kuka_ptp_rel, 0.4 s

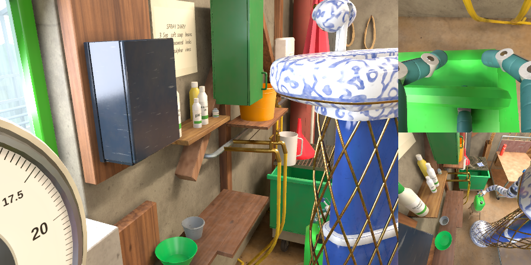R joints 9 2 17 12 -89 26 -162, 525 -292 788, 34 69 -64, 45 -71 -54, 48, tips 0 -31 147, 26 15 147, -30 17 146. Torso joints 868. Camera -985 905 1921, 92 -28 -28, -31 -95 -5

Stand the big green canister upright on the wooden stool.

PTP_REL {A1 0.94, A2 -0.34, A3 0.77, A4 0.49, A5 1.02, A6 0.38, A7 0.63}
GRIP(63.1)
SET_thumb({thumb_x 0.0, thumb_y -4.2, thumb_z 0.0})
SET_index({index_x 3.9, index_y 3.2, index_z 0.1})
SET_middle({middle_x -3.9, middle_y 2.5, middle_z 0.0})
